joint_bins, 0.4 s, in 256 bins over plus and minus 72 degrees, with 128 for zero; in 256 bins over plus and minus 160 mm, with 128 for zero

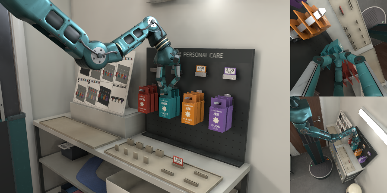R joints -80 44 75 -32 -92 -134, 233 530 255, 0 0 -100, -90 -43 0, 1, tips 0 -8 152, 10 6 153, -6 4 152. Torso joints 840. Base. Camera 755 -255 427, -61 76 -21, 78 62 0

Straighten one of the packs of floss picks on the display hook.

128 127 130 129 128 126 0 128 121 129 134 132 130 121 132 130 128 128 128 128
